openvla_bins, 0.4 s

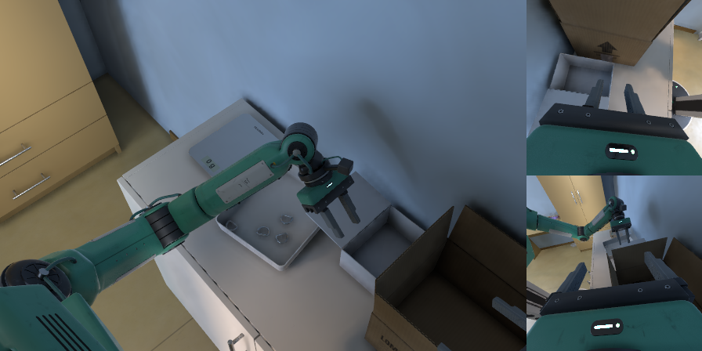R 321 234 828, -54 -44 72, 81 -51 30, 110. L 177 106 1156, 50 82 29, -73 58 -36, 40. Camera 1987, -5 -58 -81

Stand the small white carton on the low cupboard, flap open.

done
